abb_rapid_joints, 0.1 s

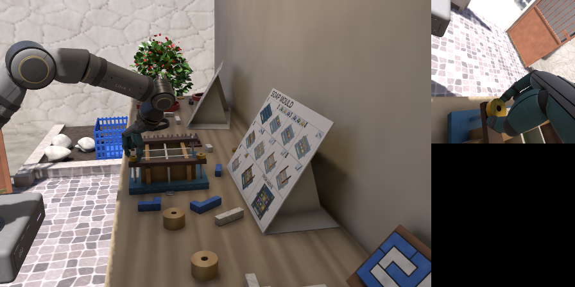R joints -11 35 12 80 27 82 -121, 422 228 103, 1 0 -100, -71 71 -1, 12, tips 13 23 104, 13 58 105, 5 38 53. Torso joints 534. Base. Camera 466 -835 490, 17 93 -32, 98 -18 0
MoveAbsJ [-11.1,35.2,12.4,80.0,26.8,81.6,-120.5], vmax, fine, tool0;
g_MoveTo 12.3;
Set_thumb [13.1,22.9,104.1];
Set_index [13.2,57.7,105.3];
Set_middle [5.5,37.9,52.5];
Set_torso [533.5];
Set_base [0.0,0.0,0.0];

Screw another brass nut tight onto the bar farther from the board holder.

MoveAbsJ [-10.6,33.1,11.9,83.3,28.9,78.1,-117.8], vmax, fine, tool0;
g_MoveTo 0.0;
Set_thumb [15.3,38.3,100.3];
Set_index [15.1,42.5,101.0];
Set_middle [5.5,37.4,53.2];
